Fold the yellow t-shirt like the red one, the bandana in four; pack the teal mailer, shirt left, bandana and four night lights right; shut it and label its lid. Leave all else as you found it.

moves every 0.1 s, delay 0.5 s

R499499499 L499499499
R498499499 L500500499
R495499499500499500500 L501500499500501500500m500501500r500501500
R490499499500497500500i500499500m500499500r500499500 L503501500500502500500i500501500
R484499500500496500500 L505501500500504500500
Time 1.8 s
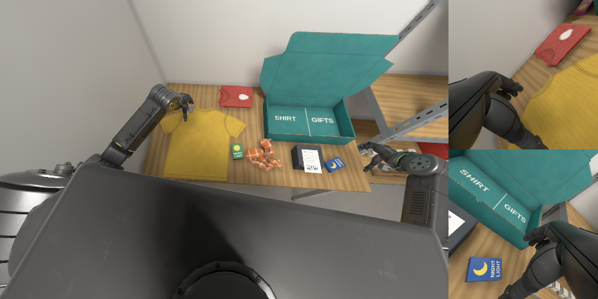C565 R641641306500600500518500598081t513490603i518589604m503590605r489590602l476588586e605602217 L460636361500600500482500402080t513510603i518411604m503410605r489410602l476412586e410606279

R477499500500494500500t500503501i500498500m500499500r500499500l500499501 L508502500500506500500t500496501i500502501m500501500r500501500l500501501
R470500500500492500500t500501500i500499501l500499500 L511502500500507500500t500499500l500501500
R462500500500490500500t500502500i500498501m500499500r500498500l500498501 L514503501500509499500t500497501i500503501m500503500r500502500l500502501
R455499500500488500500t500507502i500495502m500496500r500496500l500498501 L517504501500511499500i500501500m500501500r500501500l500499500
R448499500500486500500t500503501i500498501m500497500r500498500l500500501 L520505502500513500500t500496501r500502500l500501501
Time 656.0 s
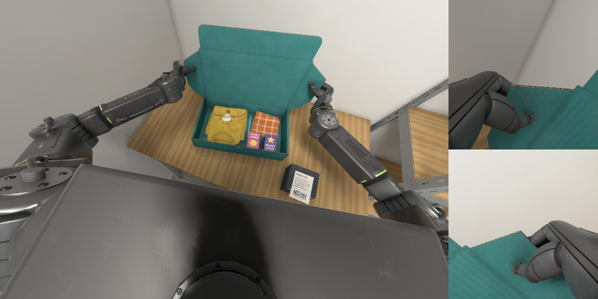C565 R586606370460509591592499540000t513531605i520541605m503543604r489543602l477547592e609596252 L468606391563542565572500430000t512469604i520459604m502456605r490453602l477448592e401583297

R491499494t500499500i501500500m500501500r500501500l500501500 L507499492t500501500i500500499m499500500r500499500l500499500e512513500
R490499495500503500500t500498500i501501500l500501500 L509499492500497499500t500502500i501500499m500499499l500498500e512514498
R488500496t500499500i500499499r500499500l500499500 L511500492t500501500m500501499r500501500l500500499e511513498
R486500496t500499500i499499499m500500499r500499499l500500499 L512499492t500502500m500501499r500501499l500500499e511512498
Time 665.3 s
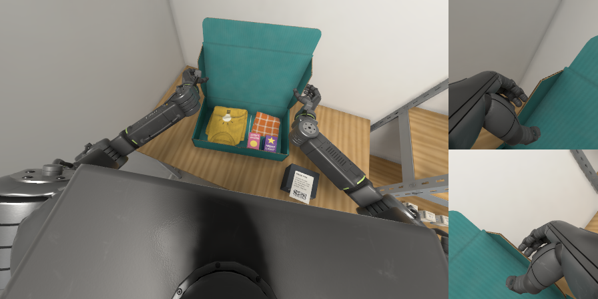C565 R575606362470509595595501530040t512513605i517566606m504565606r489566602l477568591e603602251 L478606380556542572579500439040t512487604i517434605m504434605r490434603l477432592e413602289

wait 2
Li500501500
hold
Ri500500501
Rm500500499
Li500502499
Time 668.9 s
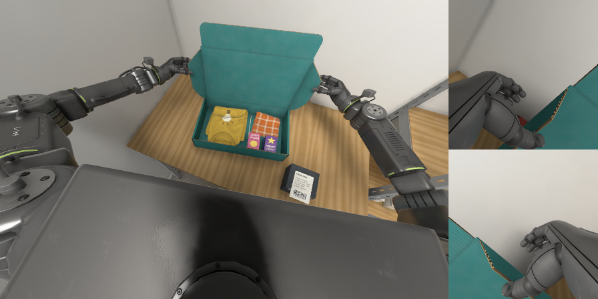C565 R590604368411511544545509589059t512503605i518575605m503575605r489576602l477577591e614589253 L465604391598518509511491401059t512497605i517425606m503425605r489424603l477423591e395569300

R495501509499494500500t500493500m500501500 L508500507499506498500i500498500m500499500
R496500506500496500500t500492500 L505500504t499509499l499495498
R498499502500498500500t500497500 L503499501500502499500t500505499
Lt500502500
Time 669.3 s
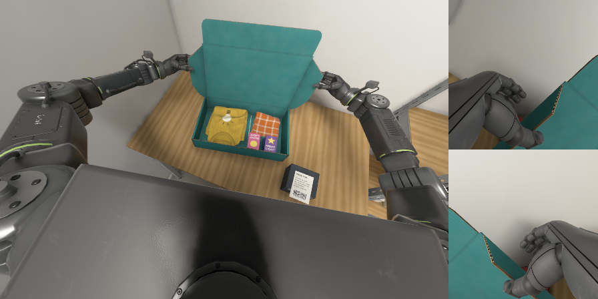C565 R590605373404509528529512595051t513509605i518572605m503573605r489572602l477572592e609588265 L468605396599512492493488401052t513492605i517427606m503426605r490428603l478430593e405569309

Lt500500501
Rt500501500 Lt500498501
Lt500497500
Rt500502500 Lt500496500
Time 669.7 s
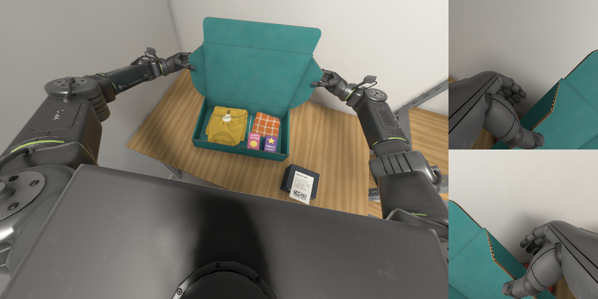C565 R589606376403509521522512597057t513504605i518574605m503574605r489574602l477576591e604586274 L470606398598509485486487402058t513497604i517426606m503426605r489426603l477426592e414570314

R500499498 L500499498t500498500m500501500r500503500l500500499
R502499497500501499500t500501500 L498499497500499501500t500494501i500503500m500502500r500505500l500502499
R505499496499502499500t500501500i500499500 L495499496500498501500t500491501i500505500m500503500
R508498494499503499500 L491498495500497502500t500491500
R511498492498503498500t500503500m500499500r501499500l500499500 L488498495499496502500t500493499i500504499m500504499r500502500l499501500
R512498491498504498500t500507500i500497500m500498500r501494500l500497500 L487498495499496503500t500505499i500497500m500499500r500496500l500497501
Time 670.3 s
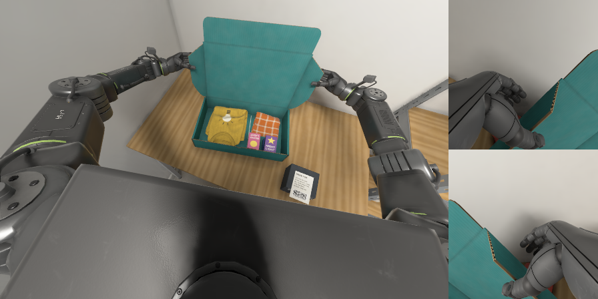C565 R589606377402509520521512597057t513504605i518574605m503574605r489574602l477576591e604585275 L470606399598509484485487402058t513497605i517426606m503426605r489426603l477427592e416571315

R512498492498505497500t500510500i500495500m500497500r500494500l500494500 L487498496499495503500t500508499l500496500
R510498493498505498500t500499500i500500499m500499500r500501500l500501500 L488498498499495503500t500508499
R508498494498505497500t500497500i500501500m500499500r500502500l500501500 L491498499499495503500t500501500i500501500m500501500r500500499l499499499
R505498496498504497500t500496500i500501500 L492498501500495503500i500501500m500501500l499499499
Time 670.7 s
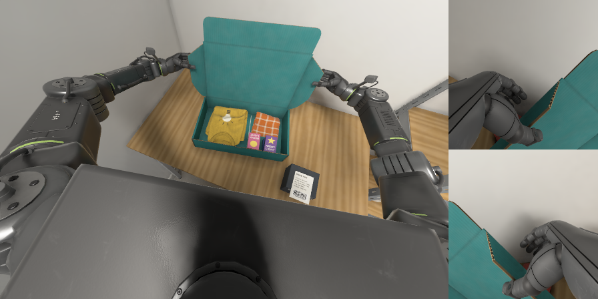C565 R590606376403510522523513596056t513505605i518573605m503574605r489574602l477576591e605585273 L469606398598510486487487402047t513490605i517430606m503428605r489431603l478430592e413570313

R503499501498503497500t500504500i500495500m500495500r500495500l500495500 L496499503500497504500i500504500m500505500r500505500l499501499
R503500507498502496500t500507500i500496500m500498500l500495500 L499500508500498505500i500504500m500505500r500505500l499501499
R501500511499500496500t501517498i500492499m500497499r500495500l500495500 L503501511500500504500i500504500l499500499
R496500510t502524495i500489499m500496499l500498500 L507501509500501503500t500495500i500501500m500500499r500504500l499502498
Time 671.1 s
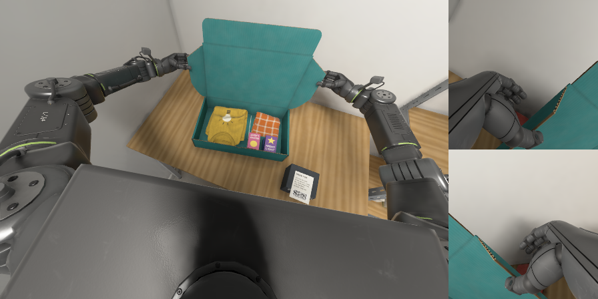C565 R594605374405513527529515595047t513511605i518570605m503571605r490569602l477572592e609585269 L465605397599513491493485401054t513494604i517428606m503428605r489427603l478428592e408568311

R492501507500498499500 L509500505500502501500t500485499i500505499m500502499r500504500l499503498
R492500504t499490501i500504501m500499501r500501500l500501500 L509499500t501475496i500510498m500506499r500500501l500500498
R494499501t498480503 Lt502475495i500512498m500507499r500503500l500502499
Rt498479503 L503499498t500507501i500496501m500499501r500498500l500498500
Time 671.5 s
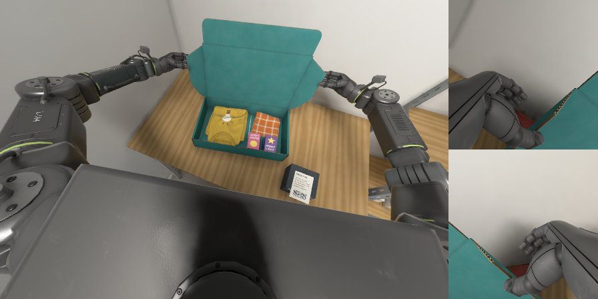C565 R596605374406517530533516593046t513510605i518568605m503568605r490568602l477569592e611584268 L463605399598517495498485401050t513494604i517431606m503432605r489431602l478431593e406567311

Rt499494501 L501499499t499517503l500498500
Rt500501500 Lt499520503
Rt501505500 Lt499507500i500498500
Lt500499500
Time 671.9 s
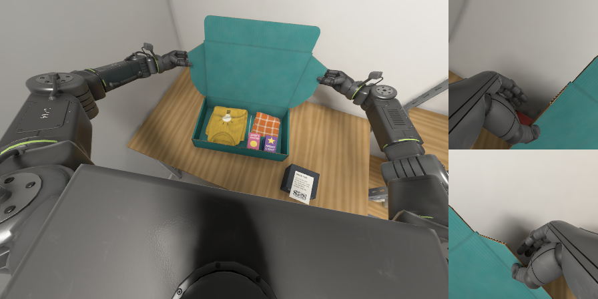C565 R594606377406519529532515594023t514527602i518559605m503565605r490566602l477567592e608583271 L465606401598520493496484401032t513481604i517438605m503435604r490435602l477434592e410566313

Rt501504500
Rt500504499
L499499498
R500499497 L499499497
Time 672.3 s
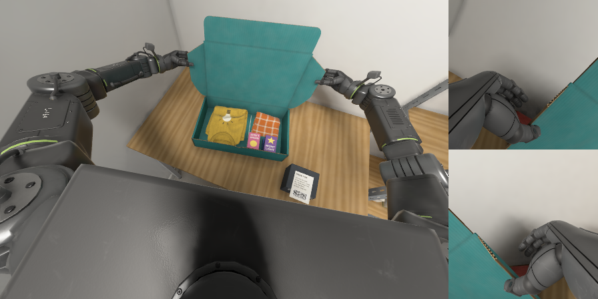C565 R593606378406519529532515594044t512509605i518566605m503566606r490567602l477568592e608584271 L466606401598519493496484401041t513488605i517434606m503435605r489434602l477432592e410567313

R500498495500501499500t500501500i500501500m500501500l500501500 L497499495500499500500t500499499i500499500m500499500l500499500
R501497491500502499500t501500500 L495498492500498500500
R502497487500504499500t500498500i500502500m500502500r500502500l500501500 L492497489500497501500t500500499i500498500m500498500r500499500l500498500
R506497485500505499500i500501500l500501500 L489496489501496501500t500501500
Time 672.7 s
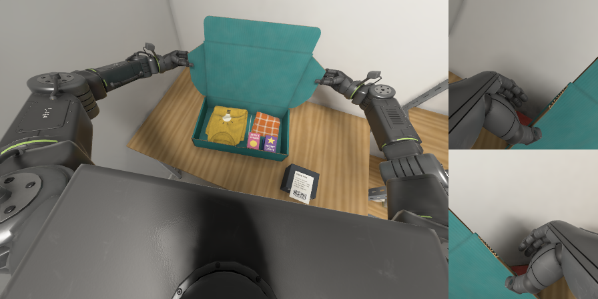C565 R593606378406519529532515594041t513513605i518566605m503566606r490567602l477568592e608584271 L466606401598519493496484401041t513488605i517434605m503434605r489433602l477432592e410567313

R509497485500505499500t500498500r500501500 L487497491501495501500r500499500
R514498488500505499500 L483498496
R518499491500504500500 L481499501500496500500i500501500l500501500
R519500496500503500500 L482499504
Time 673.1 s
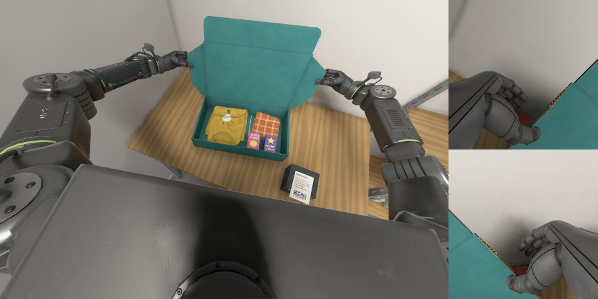C565 R593606377407520530533515593040t513514604i518566605m503566606r490567602l477569592e609584269 L466606400598520494497484401041t513488604i517434605m503434605r489433602l477432592e408566312

R516500501t500501501i500499500m500499500r500497500l500498500 L486500506t500499500i501500500r500502500l500502500
R512501510500500500500t500506500i500497500m500498500 L492501512500500500500t500493500i500503500m500502500
R508502515500498500500t500503500m500496500l500498500 L498502516500502500500t500497500m500504500r500503500l499503500
R503502516500497500500t500506499i500496499m500497499r500498500l500498500 L504502517500503500500t500494500i500504500m500502500
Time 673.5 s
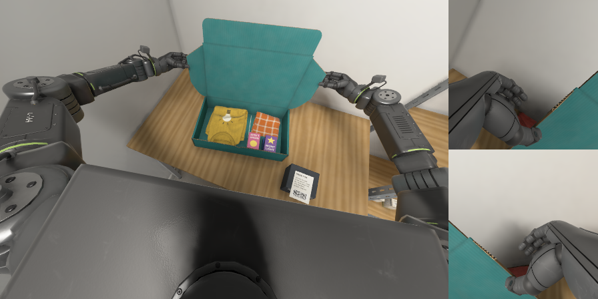C565 R596605373409521535538515591044t513511604i518567605m503568606r490568602l477570592e613584263 L462605398598521500503485401044t513489604i517432605m503432605r489432602l477430592e403565308

R497501512500496500500t500499500i500499500m500499500r500500501l499500500 L508501512500504500500t500501500i500501500m500501500r500501500l500501500
R491500508500496501500t500502500i500499500m500499500r500498500l500498500 L512500505t500498500i500502500m500501500r500501500l500501500
R486499504t500499500r500499500l500499500 L515499499500503499500t500501500i500501500
R483498503500497500500t500502500i500499500r500498500l500498500e495498508 L517499496500503499500t500498500i500502500r500502500l500501500
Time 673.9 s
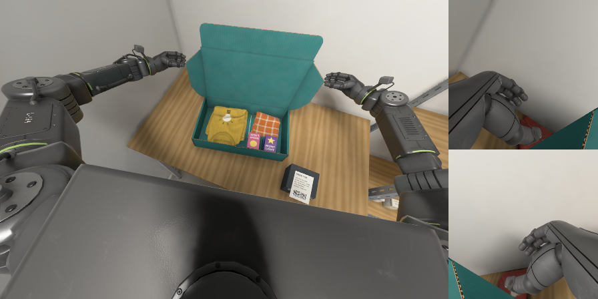C565 R602605373410521537541515590041t513513605i518566605m503567606r490566602l477568592e613583264 L456605400598520502505485401041t513487604i518433605m503433605r489434602l477432592e403565309

R483499502500498500500t500507499i500496499m500498499e497498505 L516499494t499500500i500501500m500502500r500501500l500501500
R487499501500498500500t500499500i500499500m500499500 L513499495500502500500m500501500
R491499500t500498500 L509499496t500501500i500499500m500501500
R495499499
